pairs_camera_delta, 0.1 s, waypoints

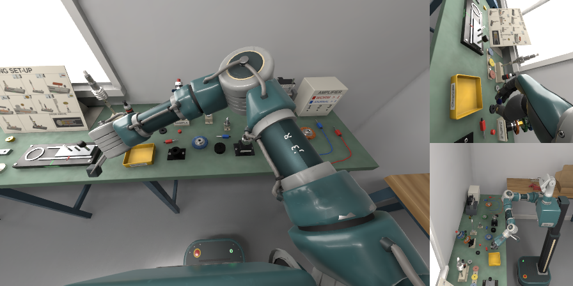R -301 -17 546, 15 17 97, -83 -51 22, 7, tips 15 35 124, 24 56 125, 6 58 125, -10 42 56, -22 42 51. Base. Camera 562, 0 -60 -80

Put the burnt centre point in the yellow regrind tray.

position x=-33 y=+12 z=+8 rotation rx=+3.5 ry=+2.1 rz=-8.5 grip=-7 thumb thumb_x=+2 thumb_y=+16 thumb_z=-5 index index_x=-1 index_y=-8 index_z=-3 middle middle_x=+0 middle_y=-6 middle_z=-3 ring ring_x=+0 ring_y=+0 ring_z=+0 little little_x=+1 little_y=-1 little_z=+0 | base forward=+0 left=+0 turn_left=+0.0
